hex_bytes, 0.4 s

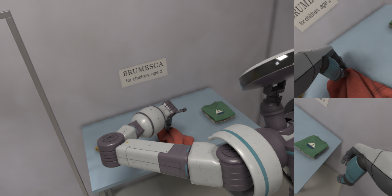R 634 822 1289, 1 100 1, -42 -1 91, 46, tips 21 25 153, 30 91 155, 6 91 154. L -2 980 1185, 0 100 -1, 34 -1 -94, 0, tips 21 -47 153, 32 -65 155, 6 -63 154. Base. Camera 1030, -7 53 85, 99 13 0

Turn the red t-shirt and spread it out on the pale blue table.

8008008008008008009BA8008008008008008008008008007F7779847800800800FFF800800800800800800800800800800800800
